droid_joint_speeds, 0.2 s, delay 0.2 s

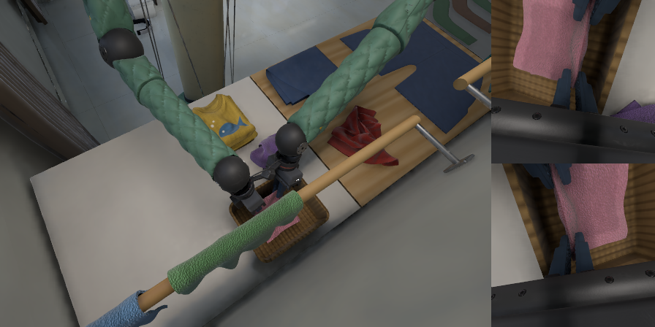R joints 36 -7 -43 61 30 -71 -84, 832 244 51, 14 37 -92, 82 48 32, 8. L joints 55 50 -90 93 44 -49 -2, 788 316 51, 39 -6 -92, -82 -48 -32, 9. Torso joints 936. Base. Camera 1031 163 798, -42 6 -91, 4 100 5

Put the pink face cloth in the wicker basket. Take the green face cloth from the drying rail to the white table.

[0.00, 0.00, 0.00, 0.00, 0.00, 0.00, 0.00, 0.96, 0.00, 0.00, 0.00, -0.01, 0.04, 0.01, -0.02, 0.95, 0.000, 0.000, 0.000, 0.00]
